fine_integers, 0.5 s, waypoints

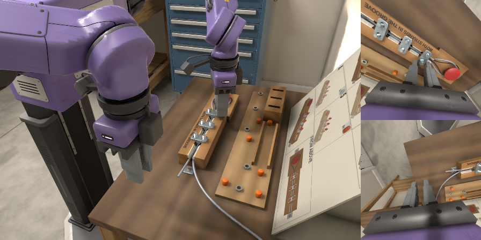R 418 -277 143, -1 0 -100, 1 100 0, 18. L 456 52 59, 0 0 -100, -43 90 0, 20. Base. Camera 623 -520 472, -36 71 -60, 91 42 -5
41797,-27678,14261,-196,-31363,20,1764,45579,5209,5906,6932,-30620,-65,2025,0,0,0

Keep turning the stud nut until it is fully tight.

41778,-27681,14264,-197,-31368,13,1764,45342,5525,5970,13423,-28450,-37,25,-3,-1,-2
